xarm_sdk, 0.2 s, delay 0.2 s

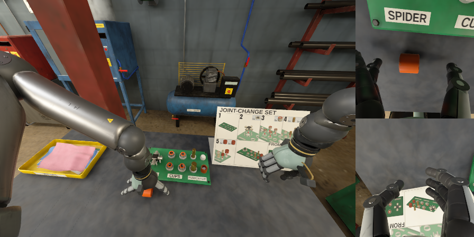R 395 -326 131, 0 0 -100, 13 99 0, 42, tips 0 -30 145, 23 29 147, 0 29 146, -23 29 147. L 338 146 20, 0 -1 -100, 0 -100 1, 126, tips 0 74 146, 23 -100 132, 0 -72 147, -23 -103 129. Base. Head 6 37. Camera 140 7 560, 79 8 -61, 10 -100 0
right.set_servo_cartesian([394.6, -325.8, 131.5, -180.0, 0.0, 172.3])
right.set_gripper_position(284)
right.move_thumb(0.0, -30.5, 145.2)
right.move_index(23.0, 28.7, 146.7)
right.move_middle(0.0, 29.4, 146.3)
right.move_ring(-23.0, 29.1, 146.7)
left.set_servo_cartesian([338.3, 145.6, 20.2, 179.5, -0.2, 0.2])
left.set_gripper_position(850)
left.move_thumb(0.0, 74.1, 145.7)
left.move_index(23.0, -99.9, 131.6)
left.move_middle(0.0, -72.3, 147.1)
left.move_ring(-23.0, -103.2, 128.7)
base.move(0.0, 0.0, 0.0)
head.move(5.6, 37.3)

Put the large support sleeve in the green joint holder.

right.set_servo_cartesian([394.6, -325.8, 131.5, -180.0, -0.1, 172.3])
right.set_gripper_position(287)
right.move_thumb(0.0, -30.6, 145.1)
right.move_index(23.0, 28.8, 147.0)
right.move_middle(0.0, 29.5, 146.2)
right.move_ring(-23.0, 29.2, 146.7)
left.set_servo_cartesian([339.2, 148.5, 29.9, 179.4, 2.0, 10.8])
left.set_gripper_position(677)
left.move_thumb(0.0, 59.1, 145.0)
left.move_index(23.0, -102.1, 129.6)
left.move_middle(0.0, -56.7, 146.7)
left.move_ring(-23.0, -102.4, 129.2)
base.move(0.2, -0.1, 0.0)
